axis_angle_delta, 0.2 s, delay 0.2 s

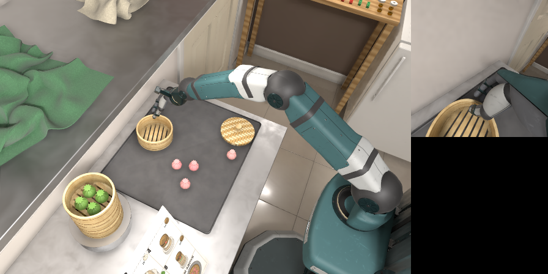R 798 -78 76, 32 49 -81, 53 -80 -28, 20, tips 15 29 124, 21 65 126, 4 64 125. Base. Camera 300 545 1016, 24 -54 -81, -87 -49 7

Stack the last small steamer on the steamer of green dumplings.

position: -0.1 -0.1 -2.4; rotation: -0.09 -1.00 -0.01 0.5; gripper: 2.0; thumb: 0.0 0.0 0.1; index: 0.0 0.0 0.0; middle: 0.0 -0.1 -0.1
base: 0.0 0.0 0.0
